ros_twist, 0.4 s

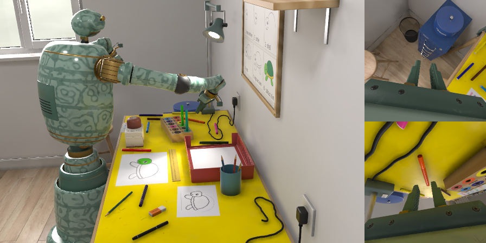R 602 -268 74, -10 56 -82, -98 -20 -2, 27. L 511 297 234, 52 -11 -85, -20 -98 0, 23. Base. Camera -843 -1735 769, 63 70 -35, 73 -68 -4

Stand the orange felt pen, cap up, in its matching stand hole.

right_twist: {linear: {x: -0.002, y: 0.005, z: -0.014}, angular: {x: 0.02, y: 0.05, z: -0.05}}
right_gripper: {position: 0.027}
left_twist: {linear: {x: 0.000, y: 0.000, z: 0.000}, angular: {x: 0.00, y: 0.00, z: 0.00}}
left_gripper: {position: 0.023}
cmd_vel: {linear: {x: 0.000, y: 0.000}, angular: {z: 0.000}}
